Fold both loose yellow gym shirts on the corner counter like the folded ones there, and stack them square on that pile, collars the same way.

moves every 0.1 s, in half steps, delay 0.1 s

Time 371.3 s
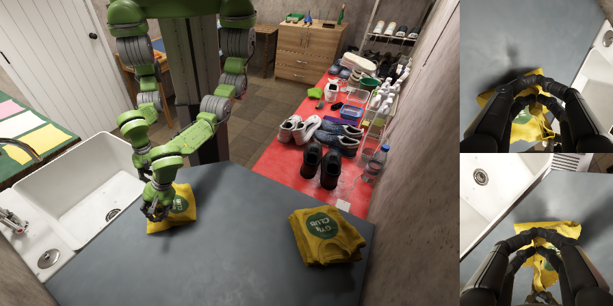C543 R420661388499600500596501529000t519497647i518506648m482508648r482492647e408622461 L430661349464593490407465510000t518504647i518495648m482492645r482508645e481611427

hold
hold
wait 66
R484512498 L484510498499498498500
R467524491499500498500 L467522491499498496500
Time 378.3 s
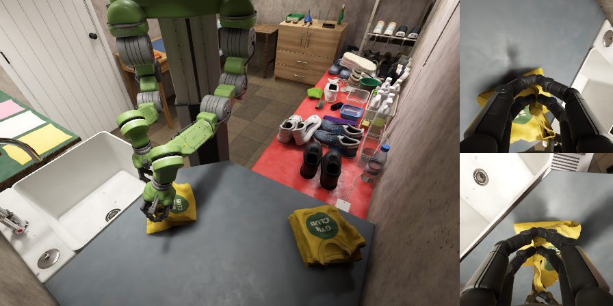C543 R420661388499600500596501529000t519497647i518506648m482508648r482492647e408622461 L430662349464593490407465510000t518504647i518495648m482492645r482508645e480611427

R461530489 L462528491499500496500
R467530491m500458470 L467530493499500496500
R474530495 L474530495
R480530497 L480528497
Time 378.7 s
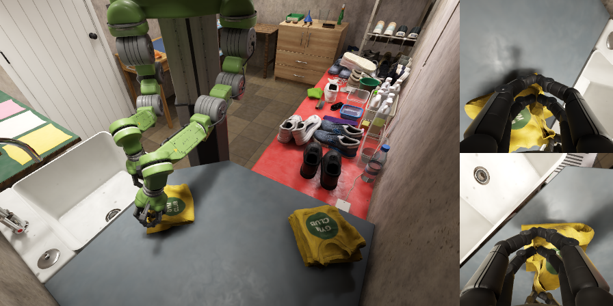C543 R412667386500600500596500529000t519497647i518506648m482508648r482492647e407626460 L423667347467594490406468510000t518504647i518495648m482492645r482508645e476609424

R484530498500502500500 L486526497497500499500
R489528498 L491526499
R493528498 L492524501
R496526500 L494522500
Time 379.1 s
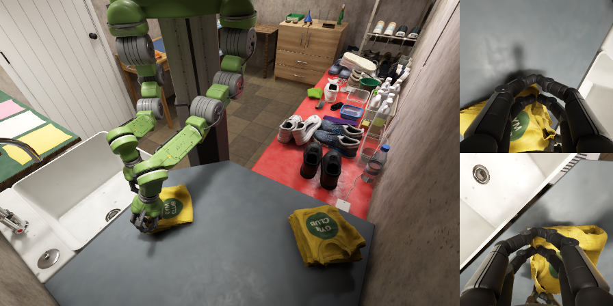C543 R408674385500600500596500529000t519497647i518506648m482508648r482492647e406629460 L419674346468594489405469510000t518504647i518495648m482492645r482508645e473609422

R498522501 L496520501
R499520503 L499518503
R501512504 L503510503
L503502503
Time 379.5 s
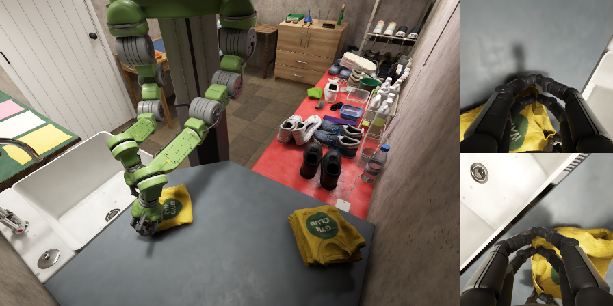C543 R407679384500600500596500529000t519497647i518506648m482508648r482492647e406632460 L418679346468594489405469510000t518504647i518495648m482492645r482508645e473610421

hold
R501498502
hold
hold
hold
